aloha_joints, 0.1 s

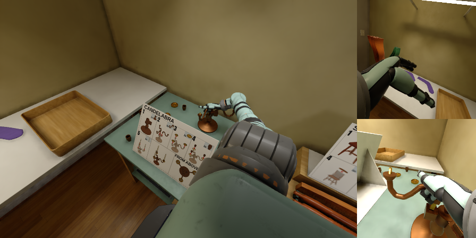R joints -4 52 37 39 131 -97 -20, 267 -645 144, 19 61 -77, 98 -20 9, 0, tips 45 84 66, 19 39 47, 4 38 45. L joints -5 136 26 130 -143 47 -26, 467 220 618, 68 -58 -44, -69 -71 -14, 81, tips 13 10 103, 18 -89 104, 3 -89 105. Torso joints 357. Base. Head -54 45. Camera 54 -68 729, 39 -57 -72, -81 -59 2
[-0.082, 2.376, 0.447, 2.263, -2.500, 0.816, -0.449, 1.00, 0.013, 0.010, 0.103, 0.018, -0.089, 0.104, 0.003, -0.089, 0.105, -0.065, 0.915, 0.643, 0.686, 2.282, -1.686, -0.344, 0.00, 0.045, 0.084, 0.066, 0.019, 0.039, 0.047, 0.004, 0.038, 0.045, 0.357, 0.000, 0.000, 0.000, -0.942, 0.785]

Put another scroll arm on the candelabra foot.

[-0.083, 2.376, 0.447, 2.263, -2.500, 0.816, -0.449, 1.00, 0.013, 0.010, 0.103, 0.018, -0.089, 0.104, 0.003, -0.089, 0.105, -0.053, 0.921, 0.643, 0.664, 2.281, -1.690, -0.356, 0.00, 0.045, 0.084, 0.066, 0.019, 0.041, 0.046, 0.004, 0.041, 0.044, 0.357, 0.000, 0.000, 0.000, -0.941, 0.785]
